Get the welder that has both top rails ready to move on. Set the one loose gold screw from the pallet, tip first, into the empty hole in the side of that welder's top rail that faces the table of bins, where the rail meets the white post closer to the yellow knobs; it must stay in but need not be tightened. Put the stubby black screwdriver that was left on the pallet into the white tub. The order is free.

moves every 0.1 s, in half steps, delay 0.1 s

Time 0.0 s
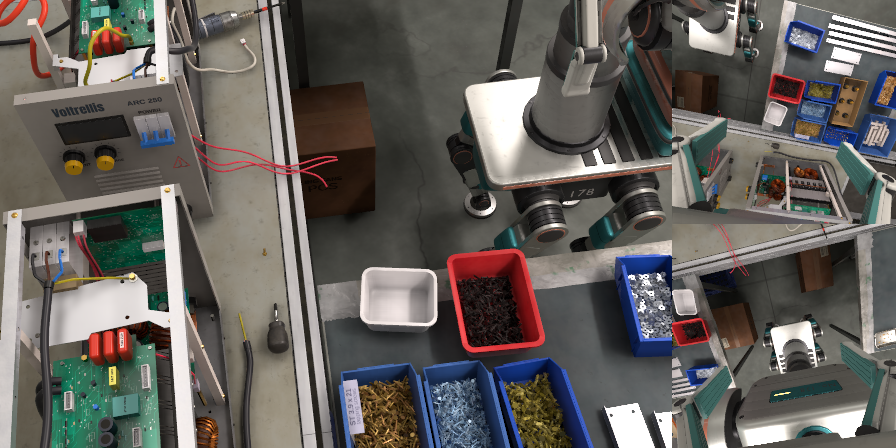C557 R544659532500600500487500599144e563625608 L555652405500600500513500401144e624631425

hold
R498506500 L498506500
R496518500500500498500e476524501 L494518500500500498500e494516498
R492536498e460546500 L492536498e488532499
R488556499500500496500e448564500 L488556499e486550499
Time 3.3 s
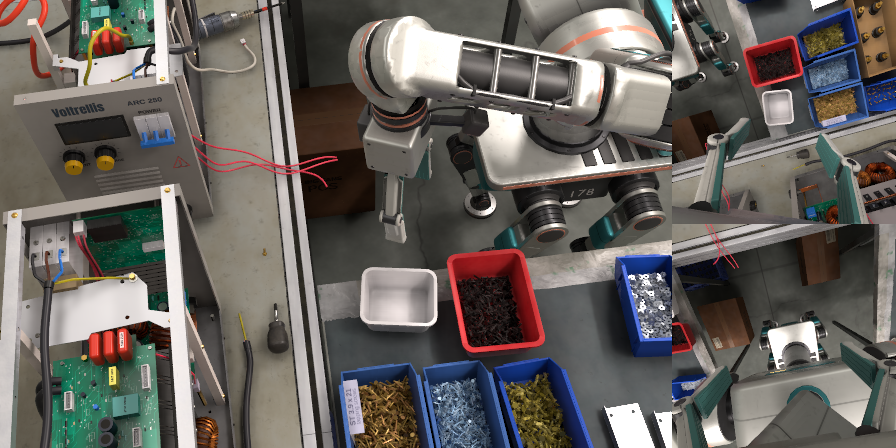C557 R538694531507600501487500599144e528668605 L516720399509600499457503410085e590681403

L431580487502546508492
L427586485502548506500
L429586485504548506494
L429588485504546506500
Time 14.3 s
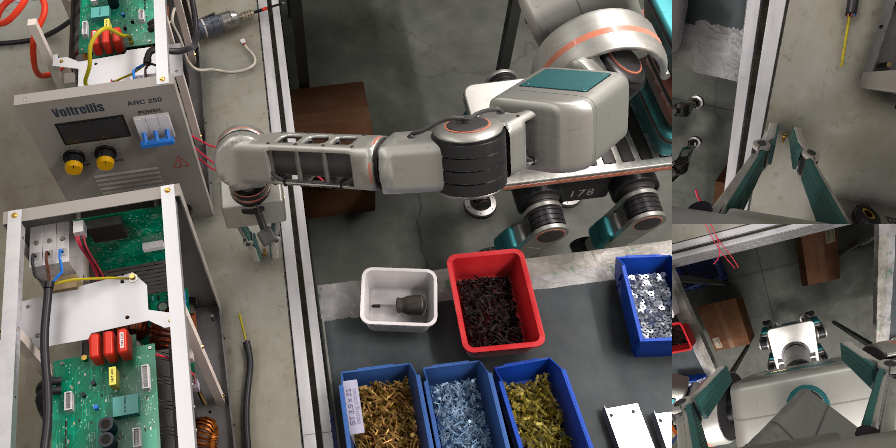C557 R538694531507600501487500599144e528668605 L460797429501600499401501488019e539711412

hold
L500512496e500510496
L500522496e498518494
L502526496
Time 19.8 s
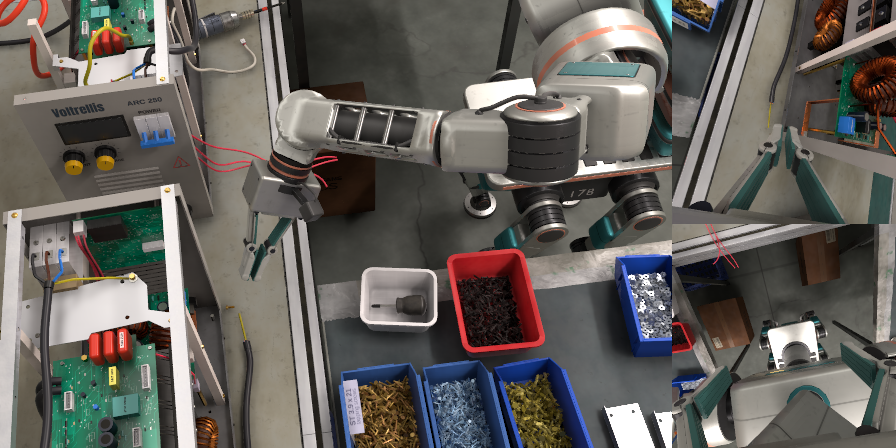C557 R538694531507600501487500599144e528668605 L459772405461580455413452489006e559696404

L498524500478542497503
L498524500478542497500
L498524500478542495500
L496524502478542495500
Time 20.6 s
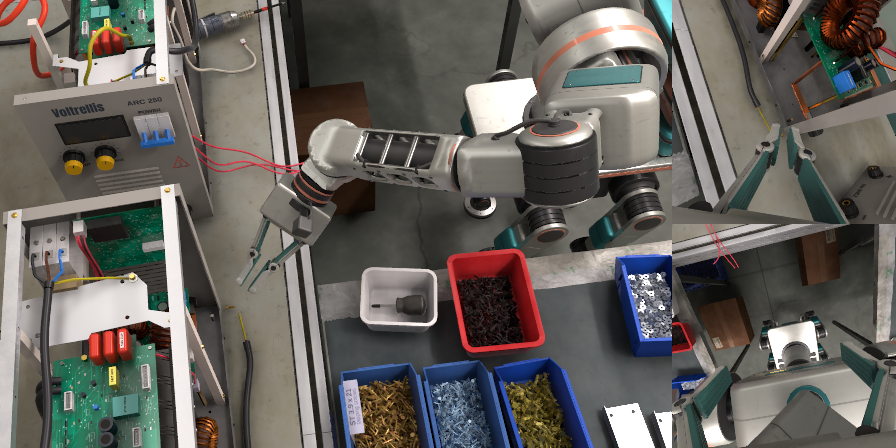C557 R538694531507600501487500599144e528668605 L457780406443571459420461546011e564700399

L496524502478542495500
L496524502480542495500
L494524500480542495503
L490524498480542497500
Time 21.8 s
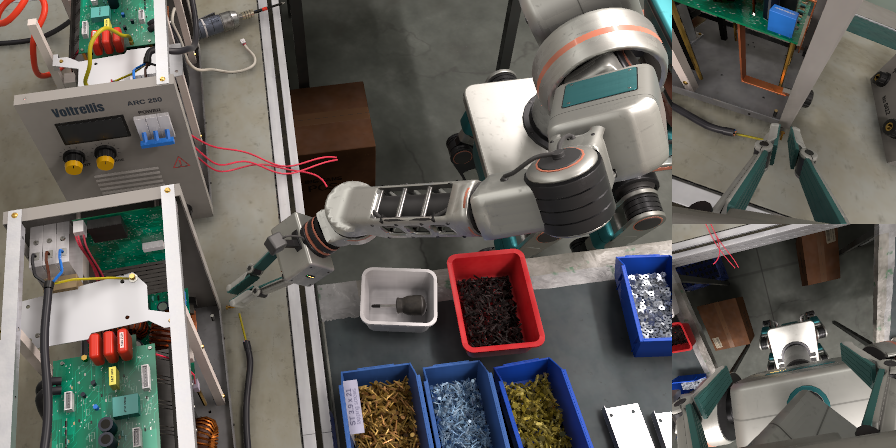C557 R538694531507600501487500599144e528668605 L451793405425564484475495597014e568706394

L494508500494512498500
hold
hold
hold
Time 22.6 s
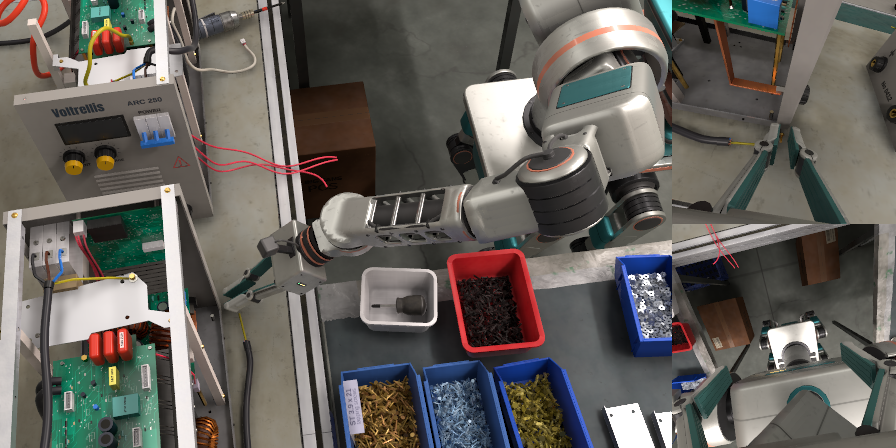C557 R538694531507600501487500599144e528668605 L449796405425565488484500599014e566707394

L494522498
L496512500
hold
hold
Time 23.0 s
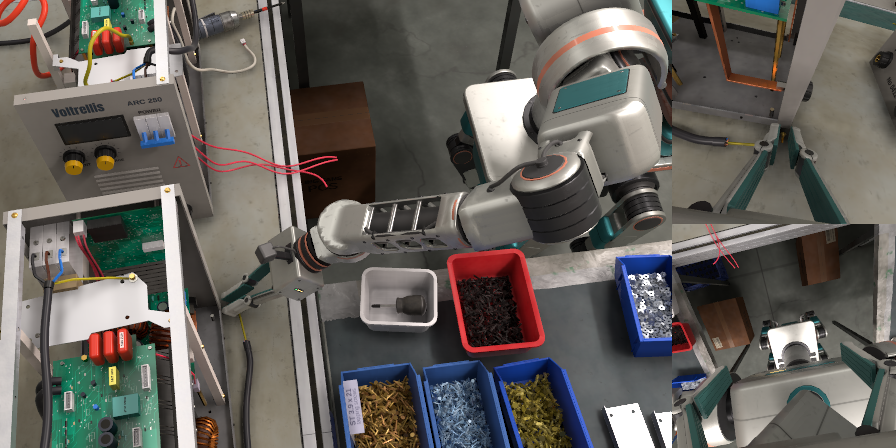C557 R538694531507600501487500599144e528668605 L448799405424564488485500599014e565710394

hold
L500504500500500500493
L500504500500500500493
L500504500500500500493
hold
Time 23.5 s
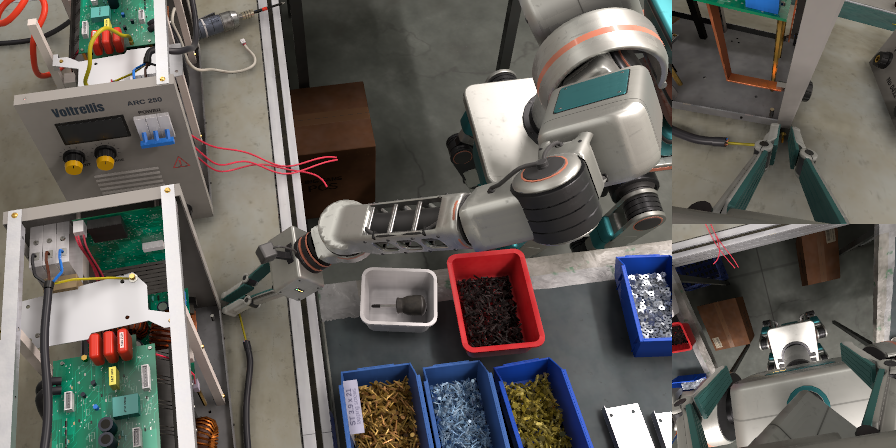C557 R538694531507600501487500599144e528668605 L448799405424564488485500599009e565711393

hold
hold
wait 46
L506496500
L512488499
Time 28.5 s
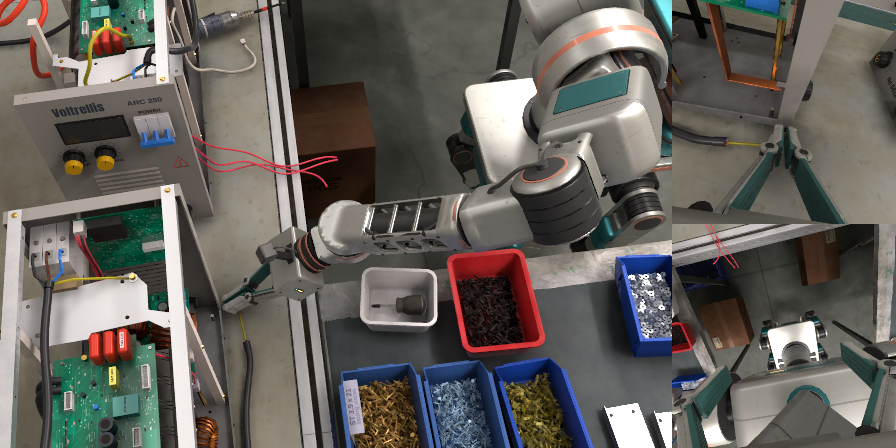C557 R538694531507600501487500599144e528668605 L448799405424564488485500599003e565711393

L518480499500492500500
L520476497500482500500e508476506
L518484497500468500500
L516492493500460500500
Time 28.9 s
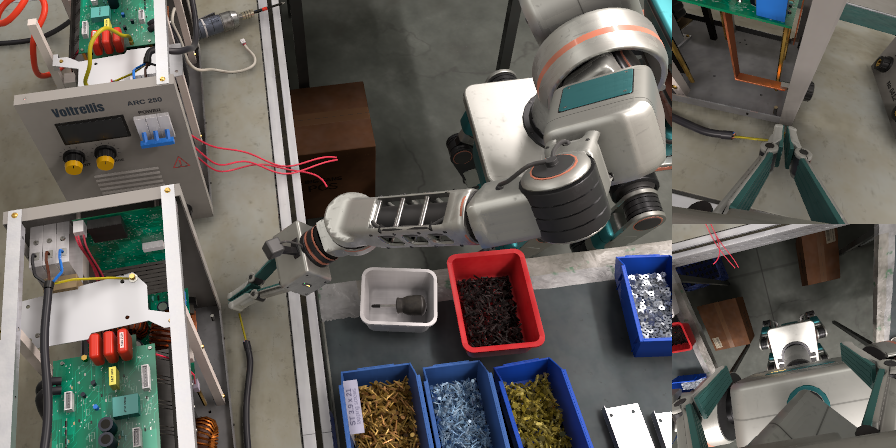C557 R538694531507600501487500599144e528668605 L451796405425564484479500598003e567709393

R498502500 L514500491500454500500
L514500489500452500500
L514498491500452500500
L516498491500452498500
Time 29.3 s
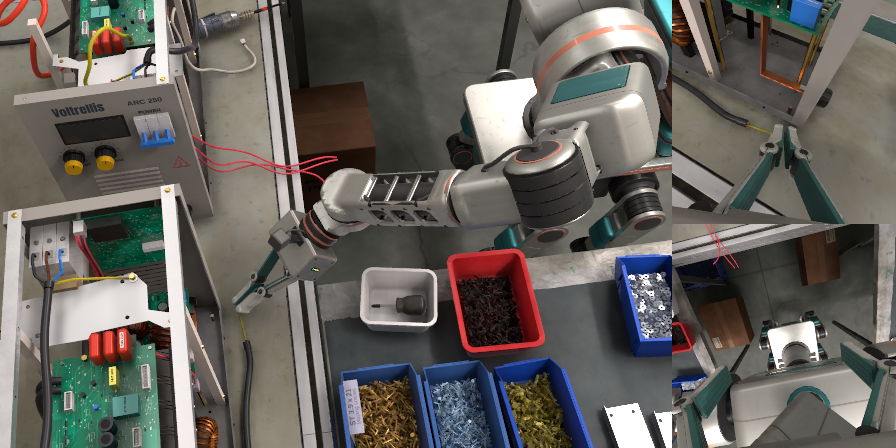C557 R538694531507600501487500599144e528668605 L453795403432564464453499588003e562706396

L516500491500452498500
L514502491498452498500
L514502491498452500500
L514500493498452500500e450502538
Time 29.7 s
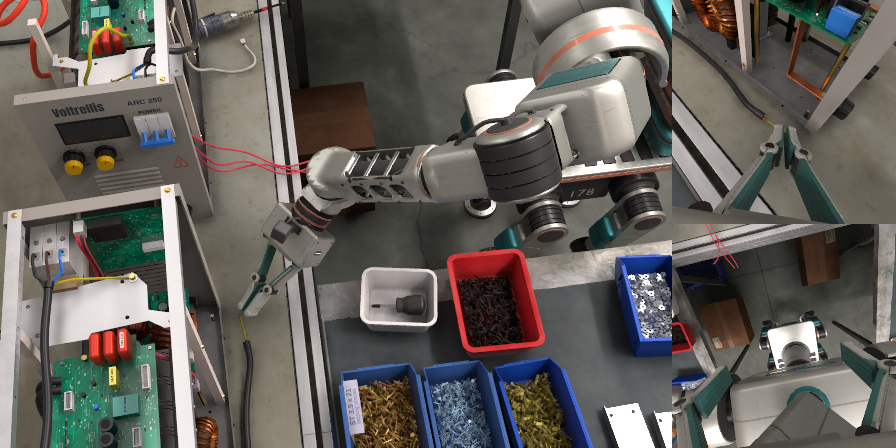C557 R538694531507600501487500599144e528668605 L456795401447564444427500569003e550703406

L516500491500452500500e451508536
L516500491500452498500e453520530
L516500491500452500500e459518528
L516500493500452500500e461526524
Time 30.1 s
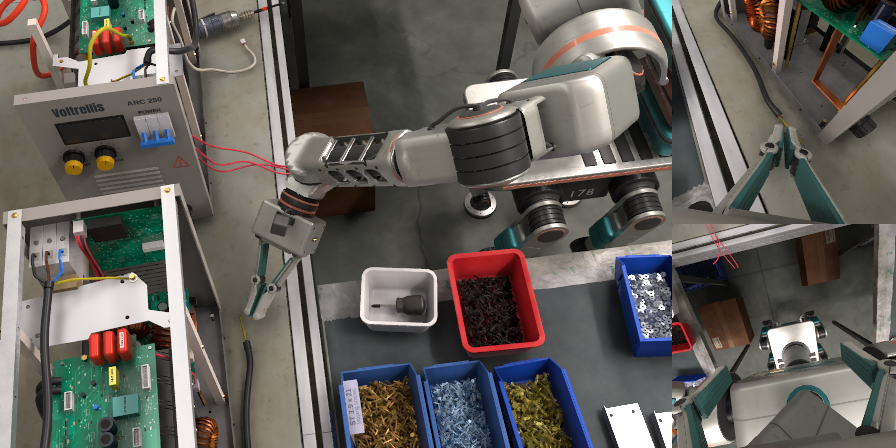C557 R538694531507600501487500599144e528668605 L459795400466564432411500545003e542705411

L518500493500452500500e461530524
L516500493500452498500e459526530
L516502493500452498500e461526530
L514498491498454500500e465536521
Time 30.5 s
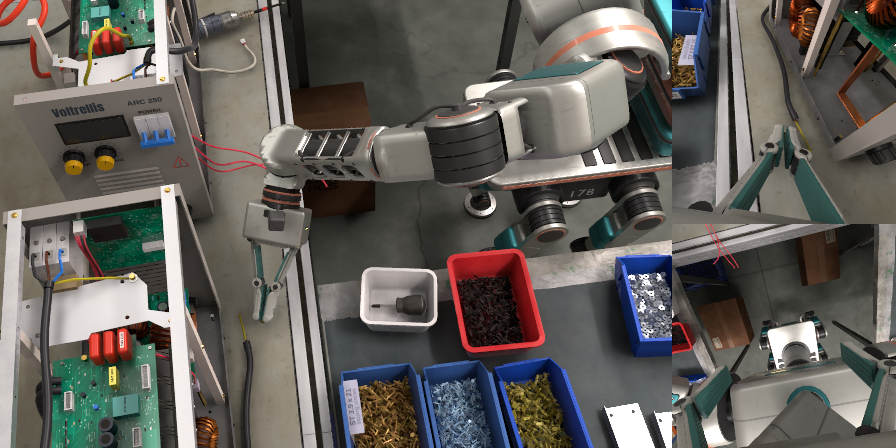C557 R538694531507600501487500599144e528668605 L461795399484565425402500521003e537709415

L516498493498458500500e472548509
L512502494498464500500e478552503
L508516496500474500500e482546503
L506526498500484500500e486538503
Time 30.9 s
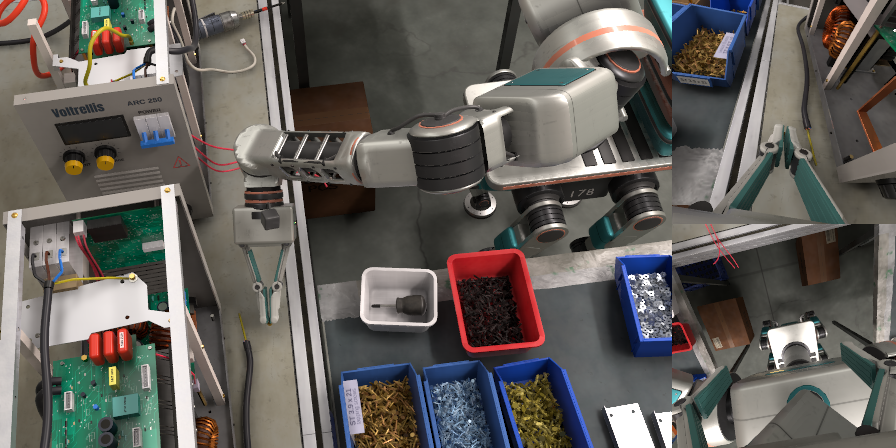C557 R538694531507600501487500599144e528668605 L464795398503564424400500496003e532716417

L504524500500492500500e490528502
L502518500500498500512
hold
hold
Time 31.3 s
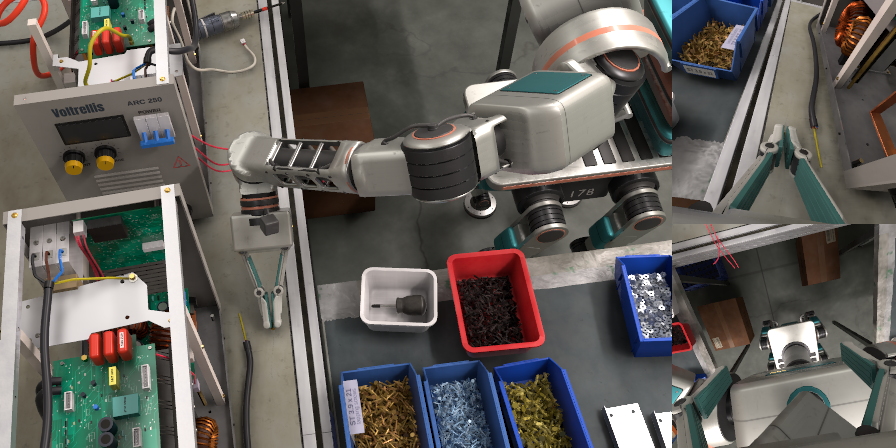C557 R538694531507600501487500599144e528668605 L464799397507565424400500491008e530722417

hold
hold
L500492498
L500484498502500500500
L500482496510500502500
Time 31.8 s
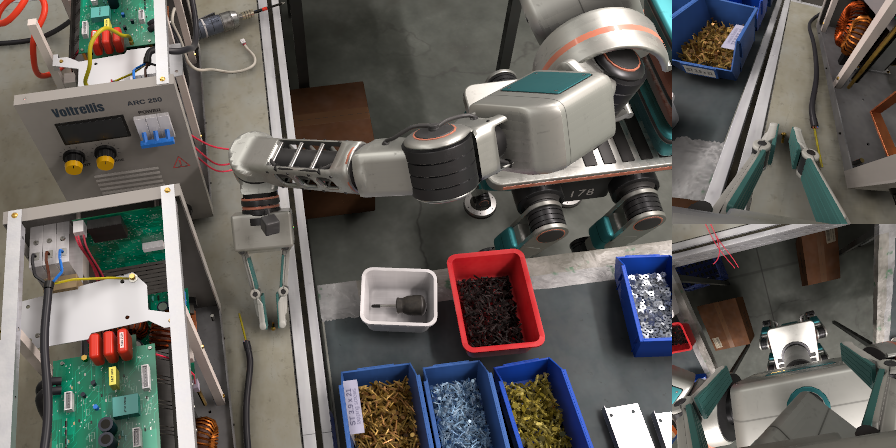C557 R538694531507600501487500599144e528668605 L464799397507565424400500491018e530721417

L500486496520500501500
L502494492530500503500
L500498490536500504500
L502500490540500504500
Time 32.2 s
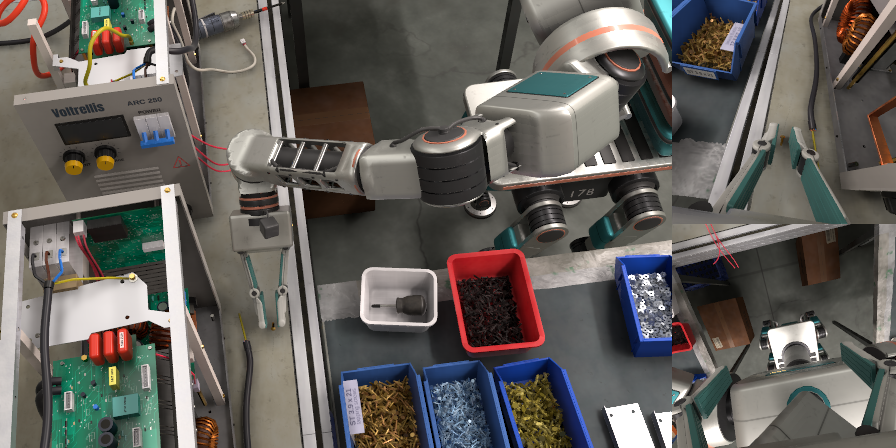C557 R538694531507600501487500599144e528668605 L464796397506572431400500491018e534720414

L502498490542500504500
L502500490542500504500
L502500490542500504500e536520460
L502500490540500504500
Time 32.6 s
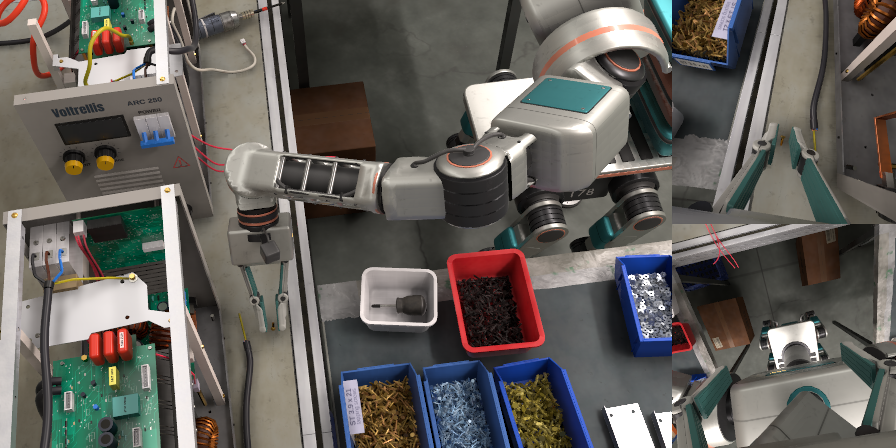C557 R538694531507600501487500599144e528668605 L465796395504587450400500491018e541721406

L502500490540500504500
L500498490540500504500
L502498492540500504500
L502498492536500504500
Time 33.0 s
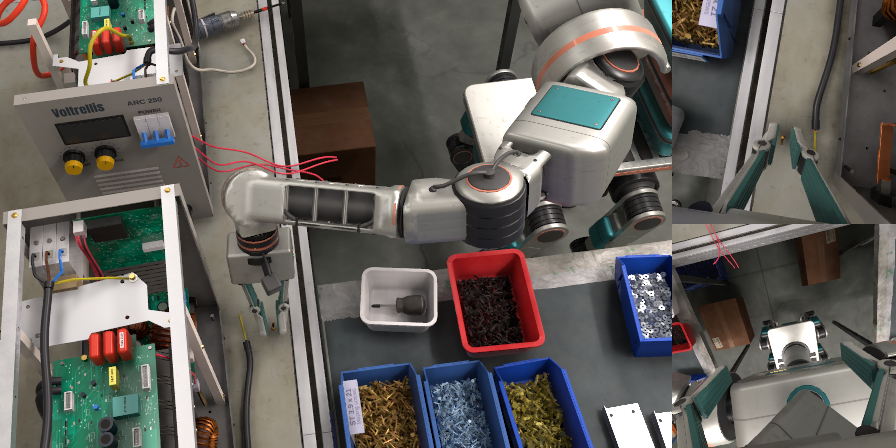C557 R538694531507600501487500599144e528668605 L465796393502597476400500491018e547725400

L502500492532500503500
L500500494526500503500
L500498496520500503500
hold
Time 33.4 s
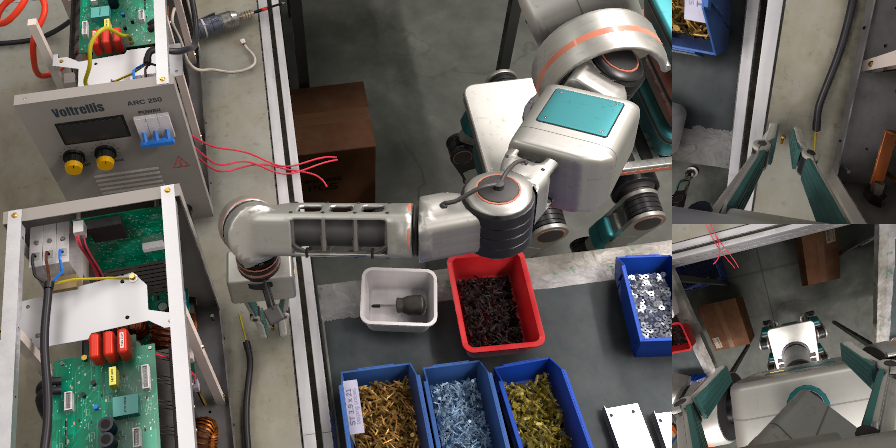C557 R538694531507600501487500599144e528668605 L465796392501600493400500491018e549726398

hold
hold
L500514500
L498528500500502498500
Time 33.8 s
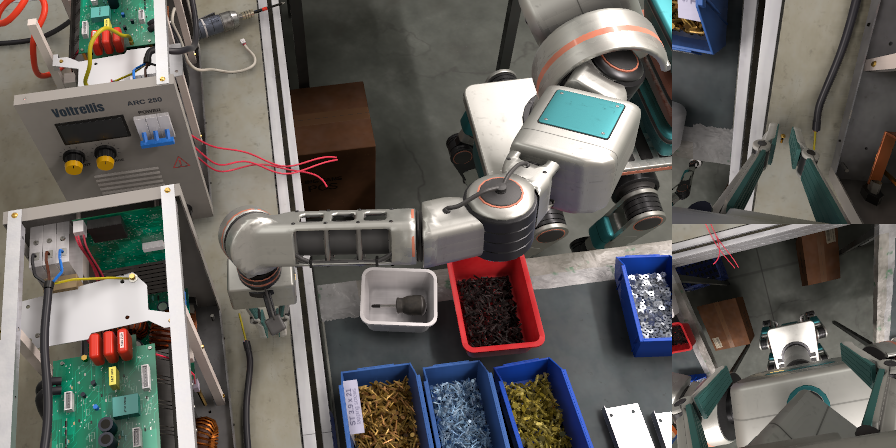C557 R538694531507600501487500599144e528668605 L465796392500600498400500491018e549727398

L498530502
L498522502500504500500
hold
hold
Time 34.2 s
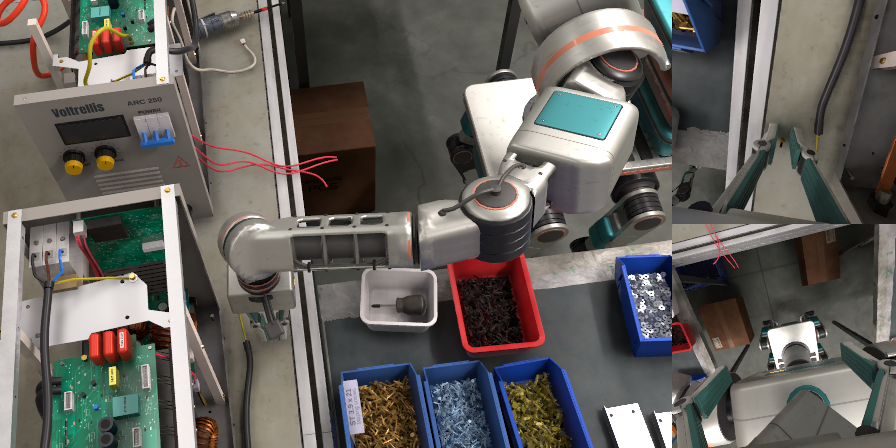C557 R538694531507600501487500599144e528668605 L465800392500600498400500492018e549728398

hold
L500506500500500498491
L500506500500500498491
L500506500500500500491
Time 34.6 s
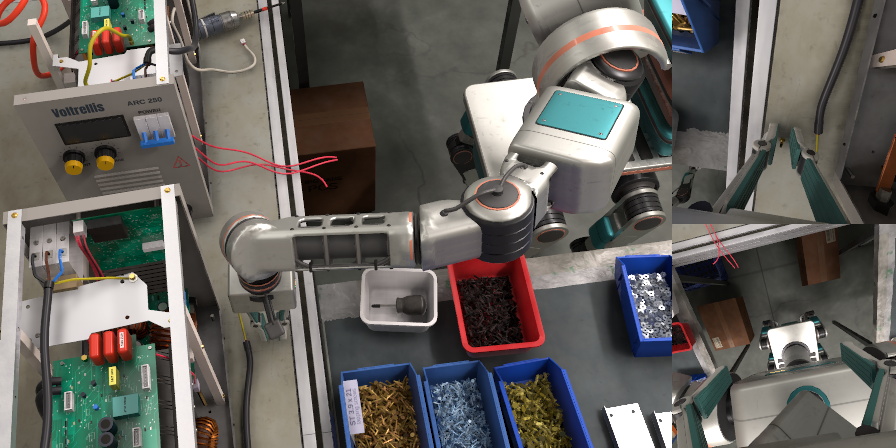C557 R538694531507600501487500599144e528668605 L465800392500600498400500493018e549729398

L500504500500500500493
hold
L500504500
hold
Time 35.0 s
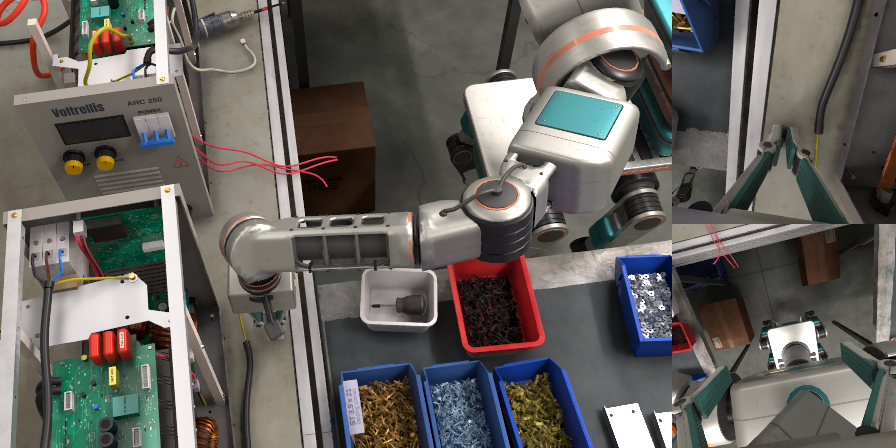C557 R538694531507600501487500599144e528668605 L465800392500600498400500493007e548729398

hold
hold
hold
L502492500e502504498
L502478498500498500500
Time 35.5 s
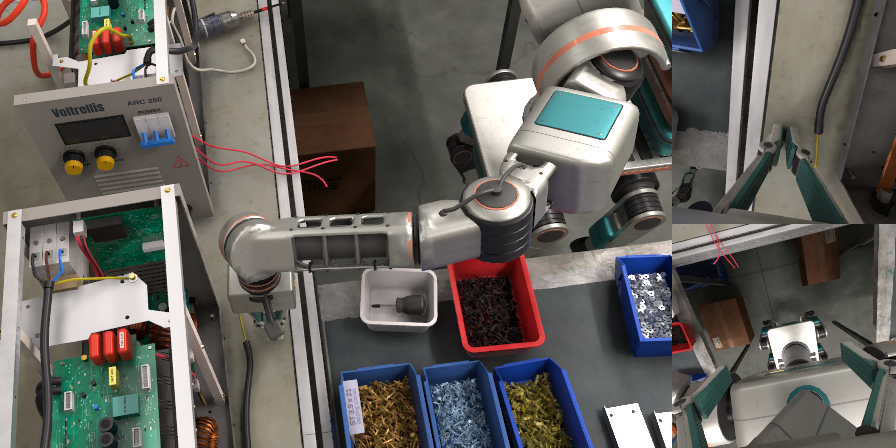C557 R538694531507600501487500599144e528668605 L465800392500600498400500493006e549729398

L500452496498494504500
L498430494494490506500
L498424490491480512500
L497430486487472517500
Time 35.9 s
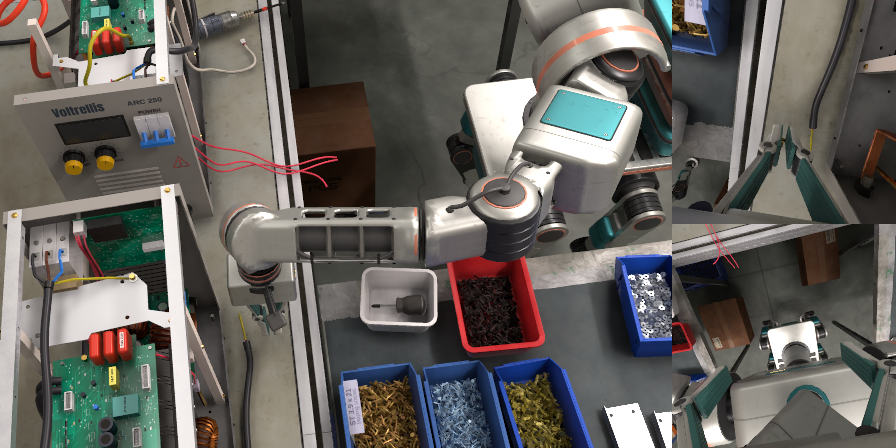C557 R538694531507600501487500599144e528668605 L465791391497600496401497489006e550726397

L497440482483464521500
L495444482483464523500
L495446482483464523500e533490485
L497448482483464523500e529492487
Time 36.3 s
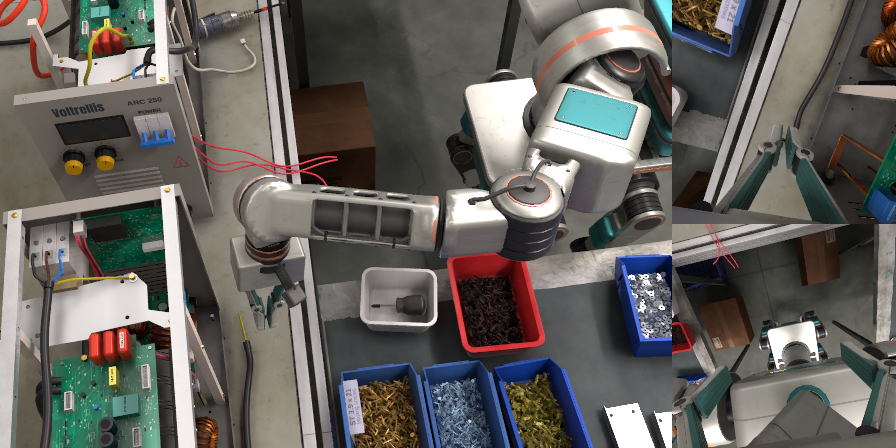C557 R538694531507600501487500599144e528668605 L464780388487598485406483470006e556722395

L497450480481464523500e524494489
L497450480481462523500
L497448482481462523500
L497448482483464523500
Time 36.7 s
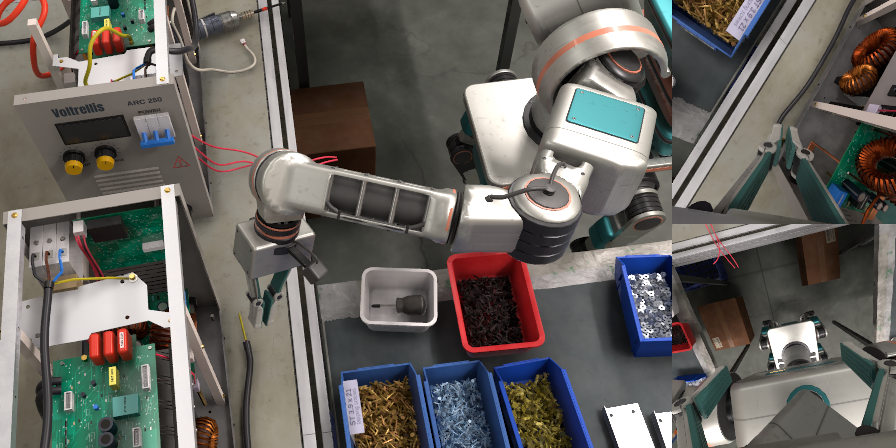C557 R538694531507600501487500599144e528668605 L464771385478593471419466453006e561720392

L497446482483464523500
L497448480483464523500
L497448480481462523500
L497450482481464523500
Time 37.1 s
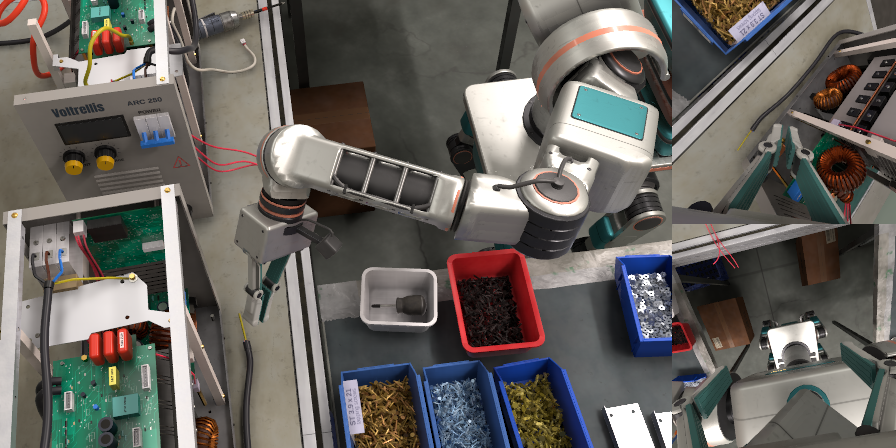C557 R538694531507600501487500599144e528668605 L463762382474586456437450441006e562717393

L497446482481464523500e495466514
L497446482481464523500e493452520
L500500500500500500500e500502500
Le502520492
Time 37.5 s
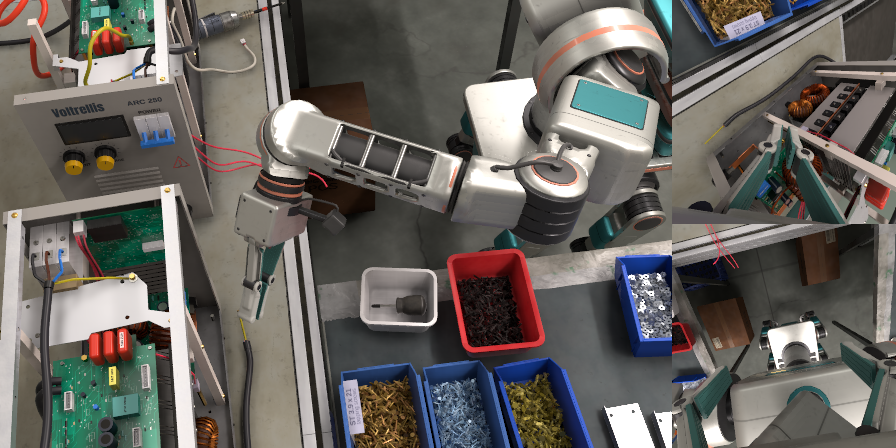C557 R538694531507600501487500599144e528668605 L463752378473576441458436436006e561712395

hold
hold
hold
R500498502 L502494502
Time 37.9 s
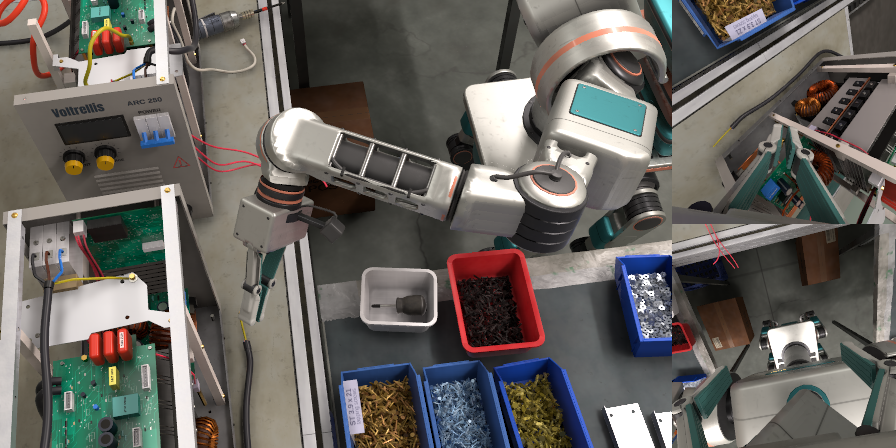C557 R538694531507600501487500599144e528668605 L463756380473580446450440437006e562714394

R480502503 L498500496498496502500
R460504508 L498492494496492504500e496484506
R443500514 L500470494492484510500e498472510
R431498519e495502512 L500456492489478514500e497460516
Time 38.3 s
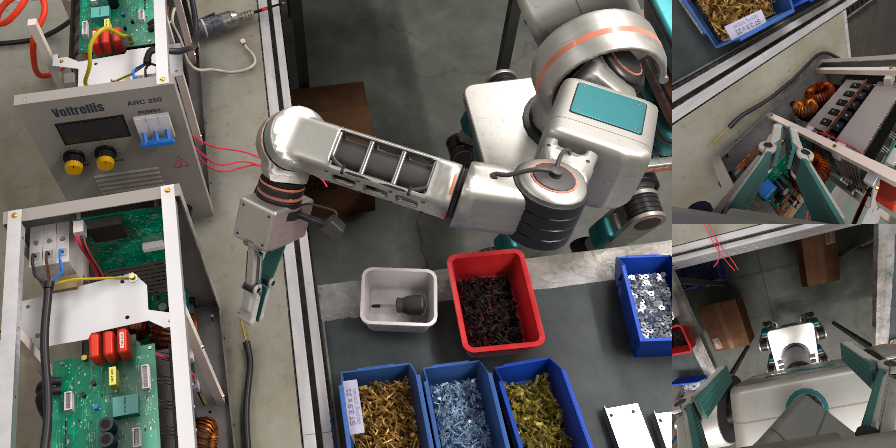C557 R533694533507600501487500599144e528668607 L463754379473578443455438436006e562712395

R425500517e492504510 L497450486487472519500e491458522
R427502517e492506508 L497446480485466521500
R440500512e496502504 L497434480483464523500
R458498510e500500502 L499426478481462523500
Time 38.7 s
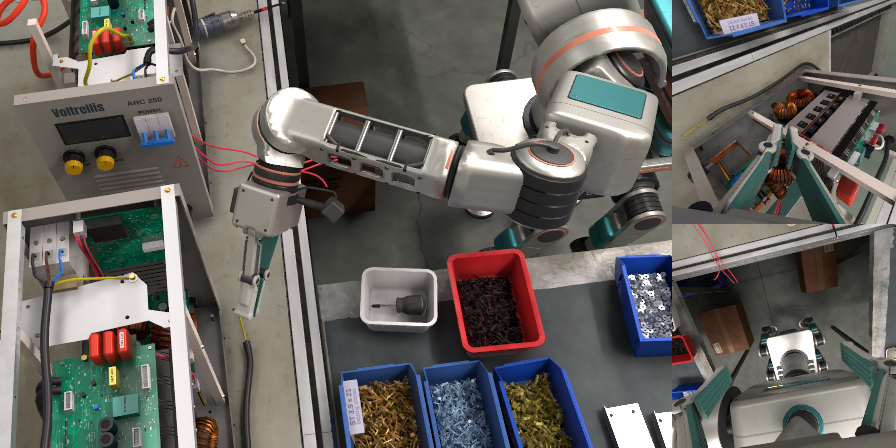C557 R520694536508600501487500599144e526669608 L462745376476570432475428435006e560705398

R476498505 L491416474481464523500
L481412469483464523500
L473406467485470521500
L473406469487474517500
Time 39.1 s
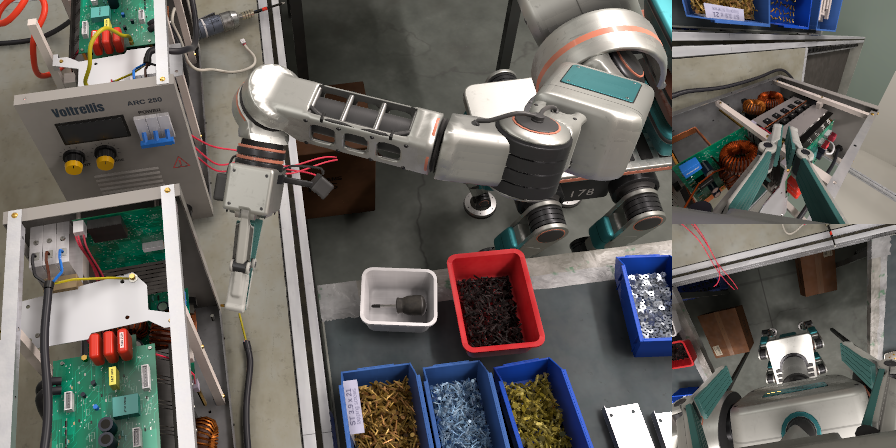C557 R516694536507600501487500599144e526669608 L460732372482560422496421439006e555701404

L475418475489482512500
L477438479492488508500
L481460485494492504500
L490474490
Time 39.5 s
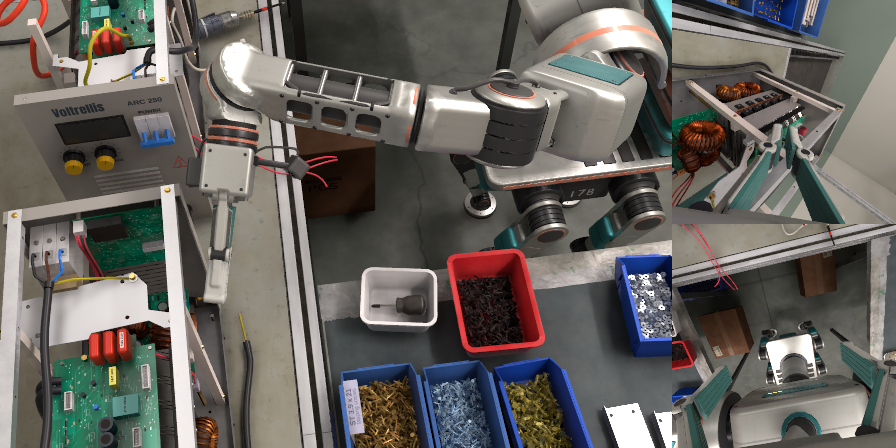C557 R517694536507600501487500599144e527669608 L456717367487555417509418444006e547696414

L496486496
L498494498498500502500
hold
hold
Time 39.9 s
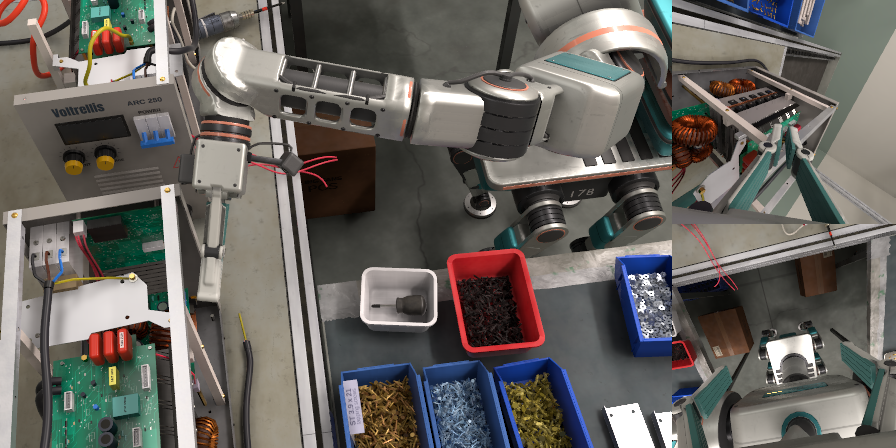C557 R517694536507600501487500599144e527669608 L455715366488554417510417445006e546695415

hold
L500498498
L496496494
L494498492
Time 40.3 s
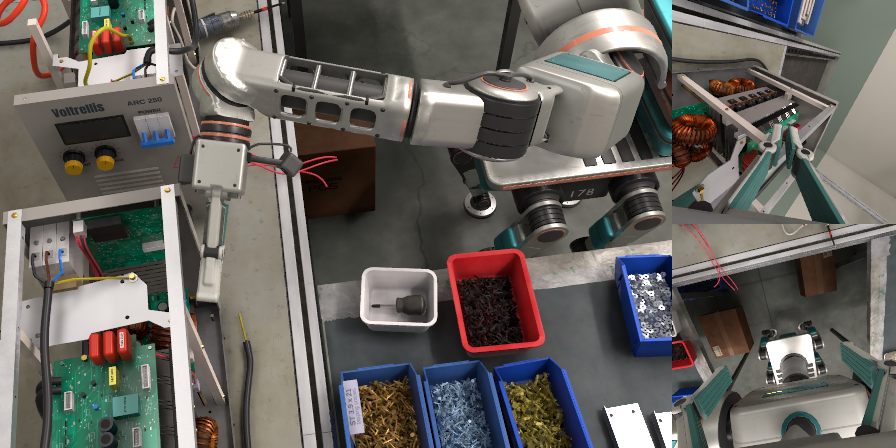C557 R517694536507600501487500599144e527669609 L455715366487554417511417445006e546695415

L492498496
L492500498
L492500498
L492500498
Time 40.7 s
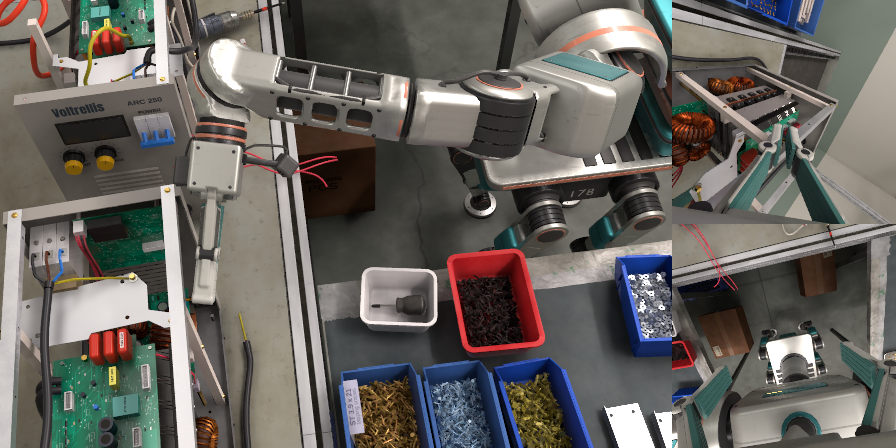C557 R517694536507600501487500599144e527669608 L454715365488554417511417445006e545696416

L492502498
hold
hold
hold
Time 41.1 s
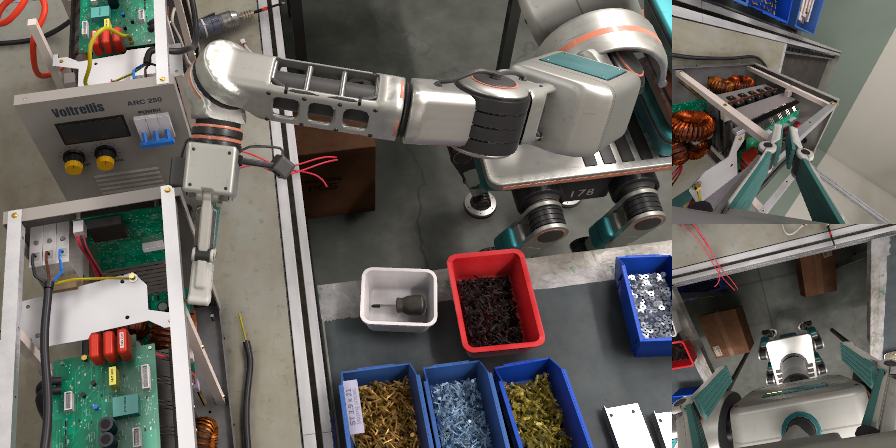C557 R517694536507600501487500599144e527669608 L452715365487554416511417445006e543696417

hold
L500498500
L498498500
hold
hold
L498500500
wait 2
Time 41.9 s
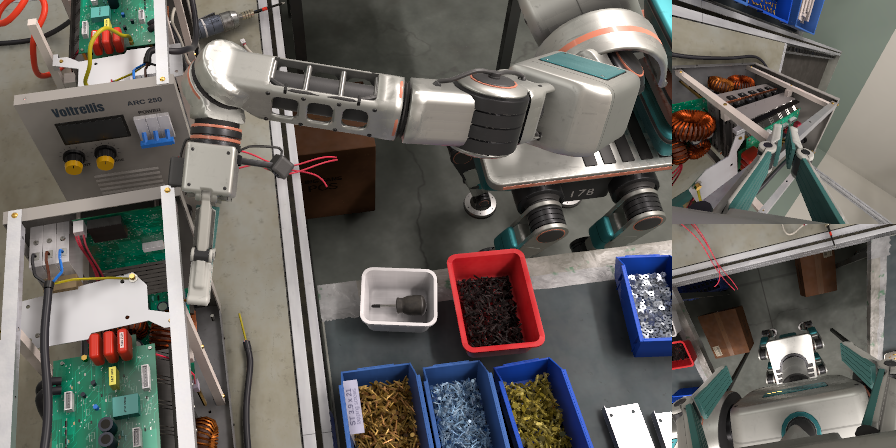C557 R517694536507600501487500599144e527669608 L452715365488554417510417445006e543696417

hold
hold
L498500500
L496500498
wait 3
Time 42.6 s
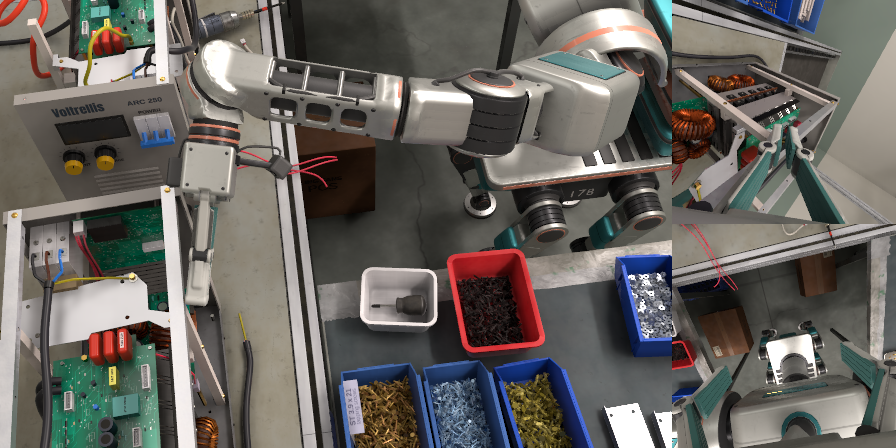C557 R517694536507600501487500599144e527669608 L452715365488554417510417445006e542696417

L500500500500500500510
L500500500500500500506
hold
hold
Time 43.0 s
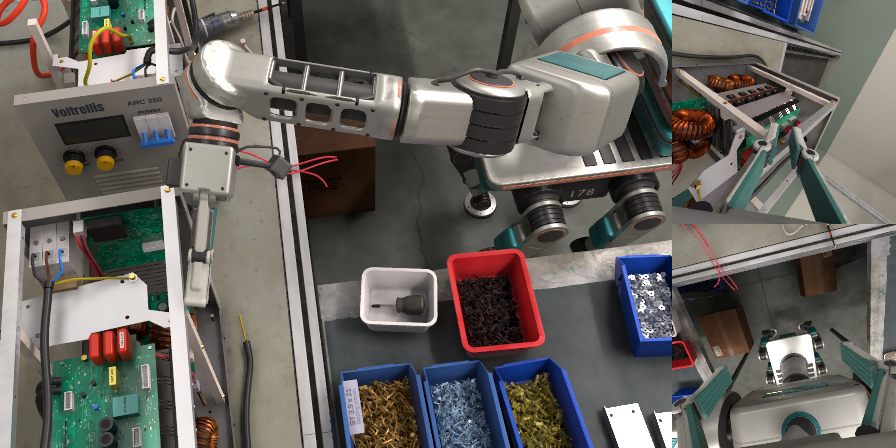C557 R517694536507600501487500599144e527669608 L451715365488554417510417445013e542696417

L502500500
L506500500
L510500502
L512500501
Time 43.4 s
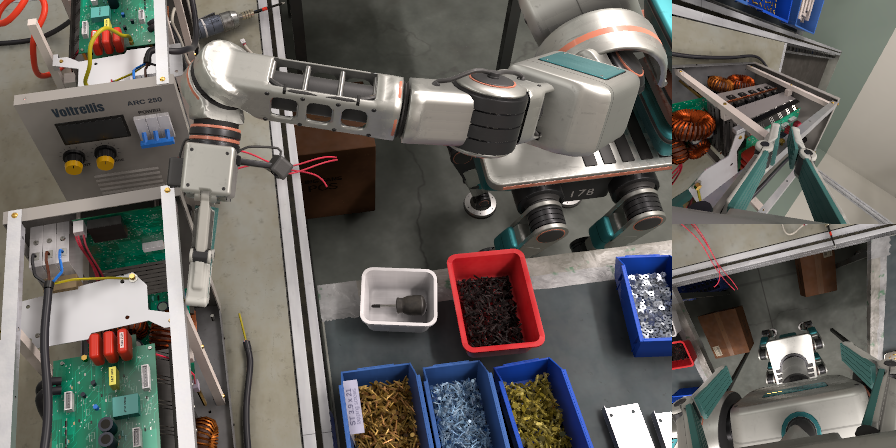C557 R517694536507600501487500599144e527669608 L452715365488554417510417445013e543696417

L512500503
L510500502
hold
hold
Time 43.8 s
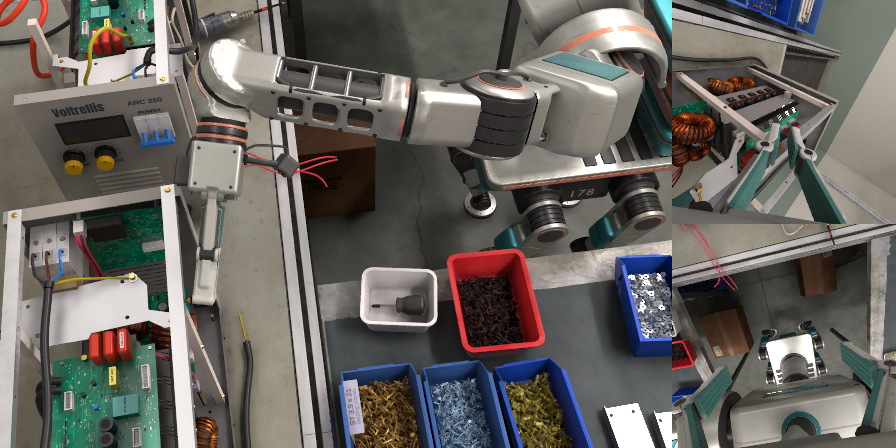C557 R517694536507600501487500599144e527669608 L454715365487554417511417445013e545695415

L500500500500500500487
hold
hold
hold
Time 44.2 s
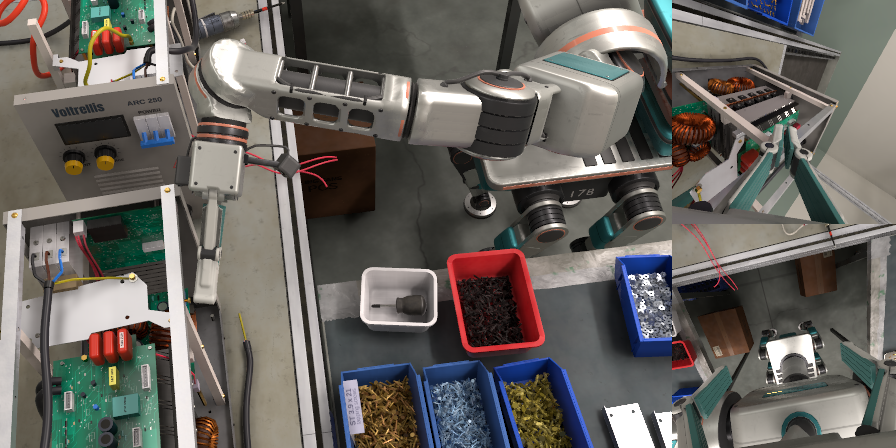C557 R517694536507600501487500599144e527669608 L454715365487554417511417445000e545695415

hold
L498500500
L494500498
L492500498
L492500500
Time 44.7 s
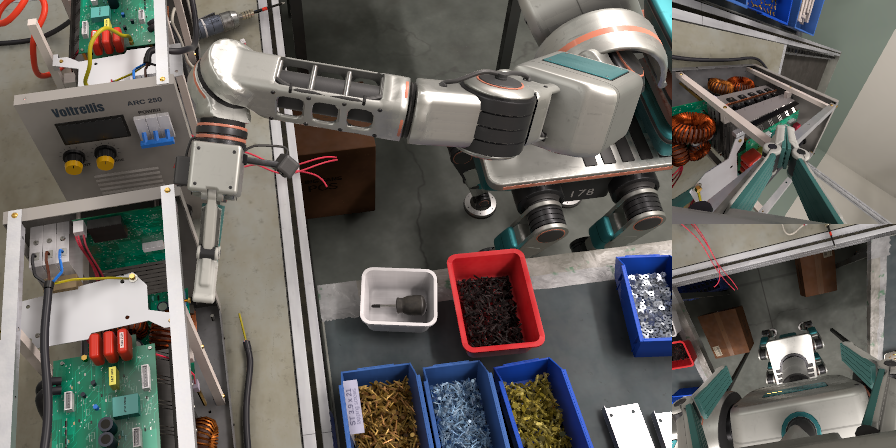C557 R517694536507600501487500599144e527669608 L453715365487554417511417445000e544696416

L492500500
L494498500
L494498498
L494500500
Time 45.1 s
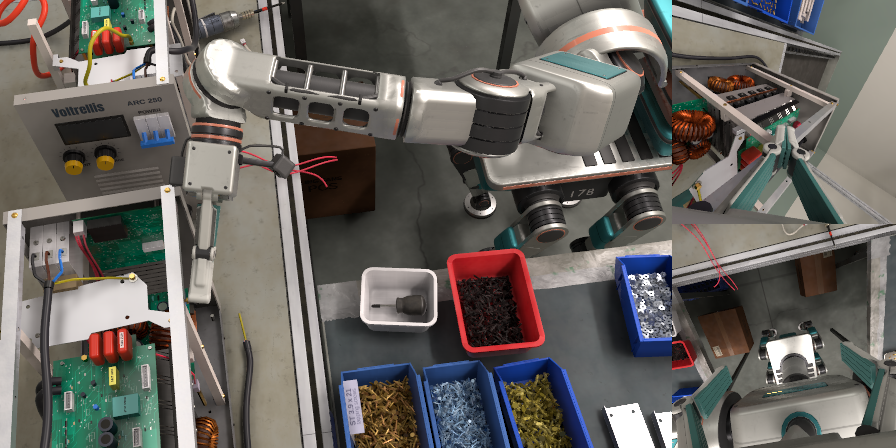C557 R517694536507600501487500599144e527669608 L452715365488554417511417445000e543696417

L496500500
hold
hold
L510500502
